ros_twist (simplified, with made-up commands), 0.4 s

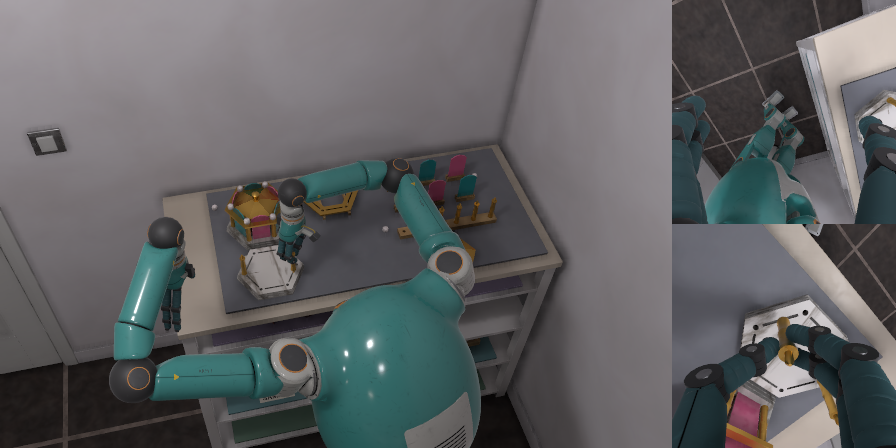R 431 -6 129, -3 5 -100, -43 90 6, 5, tips 0 -12 144, 12 10 146, -12 10 146. L 355 340 287, 0 1 -100, 73 -69 -1, 126, tips 0 75 145, 12 -74 147, -12 -74 147. Base. Camera -631 598 1682, 53 -37 -76, -56 -83 1

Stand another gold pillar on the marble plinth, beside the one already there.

right_twist: {linear: {x: 0.029, y: 0.197, z: 0.003}, angular: {x: 0.00, y: 0.00, z: 0.14}}
right_gripper: {position: 0.000}
right_thumb: {thumb_x: 0.000, thumb_y: 0.000, thumb_z: 0.000}
right_index: {index_x: 0.000, index_y: 0.000, index_z: 0.000}
right_middle: {middle_x: 0.000, middle_y: 0.000, middle_z: 0.000}
left_twist: {linear: {x: 0.000, y: 0.000, z: 0.000}, angular: {x: 0.00, y: 0.00, z: 0.00}}
left_gripper: {position: 0.126}
left_thumb: {thumb_x: 0.000, thumb_y: 0.000, thumb_z: 0.000}
left_index: {index_x: 0.000, index_y: 0.000, index_z: 0.000}
left_middle: {middle_x: 0.000, middle_y: 0.000, middle_z: 0.000}
cmd_vel: {linear: {x: 0.000, y: 0.000}, angular: {z: 0.000}}
